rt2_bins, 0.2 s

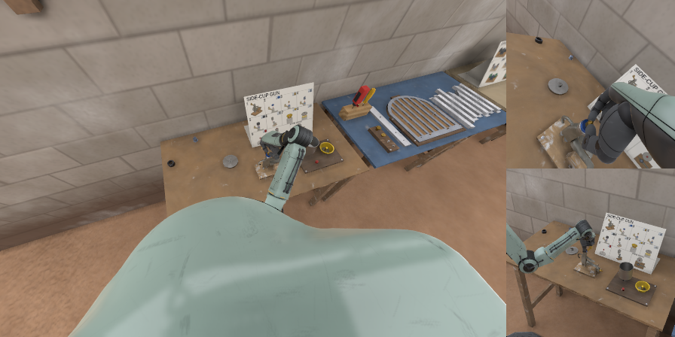R 519 -274 161, 0 0 -100, 96 28 0, 0, tips 21 41 129, 25 67 131, 8 54 85, -14 50 76. Base. Camera 91 -24 863, 46 -18 -87, -36 -93 0

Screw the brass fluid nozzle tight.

0 128 128 128 128 128 128 255 128 123 130 127 132 130 128 128 128 128 128 128 128 128 128
